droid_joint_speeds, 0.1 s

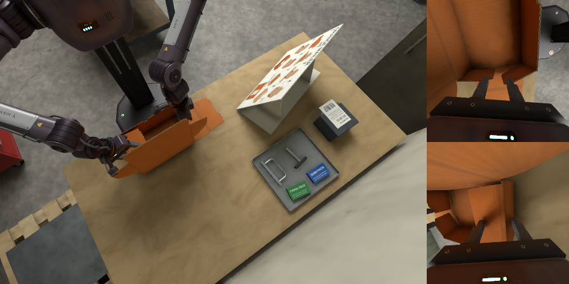R joints 99 44 -110 91 -59 22 140, 531 -149 955, -1 38 -92, 1 -92 -38, 62. L joints 110 19 -121 88 -67 19 56, 524 93 966, 0 1 -100, -98 21 0, 41. Torso joints 758. Base. Camera 905 -22 1786, -26 18 -95, 55 84 1

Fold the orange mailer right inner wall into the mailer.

[0.04, -0.51, -0.13, -0.15, -0.36, -0.36, 0.27, 0.57, 0.00, 0.00, 0.00, -0.01, 0.00, 0.00, -0.01, 0.63, 0.000, 0.000, 0.000, 0.00]
